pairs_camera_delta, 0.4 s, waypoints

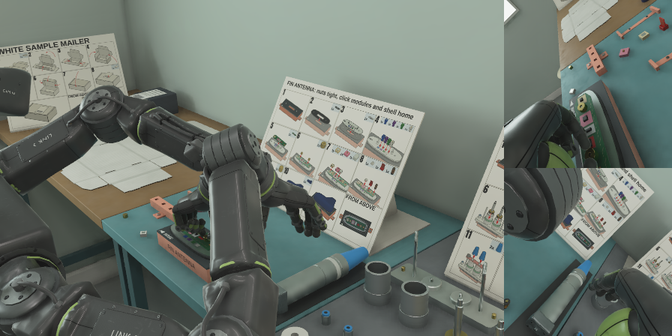R 45 119 950, 6 91 40, 68 -33 65, 96, tips 15 -12 123, 21 106 124, 4 106 125, -13 107 122, -28 104 102. L -92 142 1165, 5 91 41, 69 26 -67, 4, tips 17 -31 107, 18 -58 108, 7 -43 74, -10 -40 66, -22 -39 60. Base. Camera 641, -6 -92 -40

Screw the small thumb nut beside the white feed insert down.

R: position x=+0 y=+0 z=+0 thumb thumb_x=+0 thumb_y=+0 thumb_z=+0 | L: position x=+1 y=+0 z=+0 rotation rx=+0.3 ry=+7.0 rz=+3.3 grip=-3 thumb thumb_x=+1 thumb_y=-4 thumb_z=-2 index index_x=+1 index_y=+4 index_z=-3 middle middle_x=+0 middle_y=+0 middle_z=-4 ring ring_x=+0 ring_y=+0 ring_z=-5 little little_x=+1 little_y=+0 little_z=-3 | base forward=+1 left=+0 turn_left=+0.0
